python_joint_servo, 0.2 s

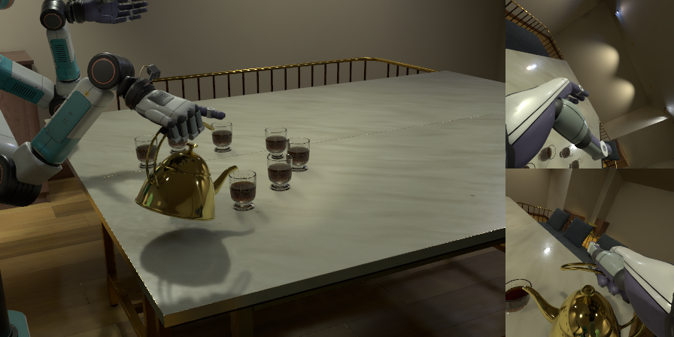R joints 19 50 41 102 23 -85 38, 466 -680 177, 40 -10 -91, 42 -87 27, 0, tips 54 100 78, 21 31 62, 5 27 57, -11 24 49, -26 27 51. L joints 60 10 -28 139 4 -87 129, 525 4 419, 57 -81 17, -82 -55 12, 93, tips 15 10 122, 21 -103 119, 4 -105 123, -13 -106 119, -28 -101 98. Torso joints 254. Camera 82 -1775 521, 39 86 -32, 91 -42 -3
right.servo_j([0.336, 0.877, 0.710, 1.777, 0.407, -1.479, 0.665])
right.gripper.move(0.000)
right.move_thumb(0.054, 0.100, 0.078)
right.move_index(0.021, 0.031, 0.062)
right.move_middle(0.005, 0.027, 0.057)
right.move_ring(-0.011, 0.024, 0.049)
right.move_little(-0.026, 0.027, 0.051)
left.servo_j([1.041, 0.172, -0.480, 2.424, 0.072, -1.525, 2.245])
left.gripper.move(0.093)
left.move_thumb(0.015, 0.010, 0.122)
left.move_index(0.021, -0.103, 0.119)
left.move_middle(0.004, -0.105, 0.123)
left.move_ring(-0.013, -0.106, 0.119)
left.move_little(-0.028, -0.101, 0.098)
torso.move(0.254)

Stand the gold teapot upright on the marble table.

right.servo_j([0.338, 0.885, 0.710, 1.776, 0.412, -1.491, 0.663])
right.move_index(0.022, 0.033, 0.059)
right.move_middle(0.005, 0.030, 0.055)
right.move_ring(-0.012, 0.027, 0.047)
right.move_little(-0.027, 0.028, 0.049)
left.servo_j([1.040, 0.173, -0.479, 2.425, 0.073, -1.524, 2.245])
